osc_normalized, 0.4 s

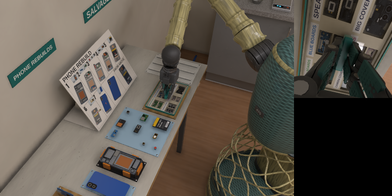R 506 -306 889, 1 0 -100, -74 68 -1, 14. Base. Camera 948 667 1904, -23 -67 -70, -95 32 0

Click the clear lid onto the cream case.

[-0.001, 0.000, -0.088, 0.000, 0.000, 0.000, 0.88, 0.000, 0.000, 0.000]
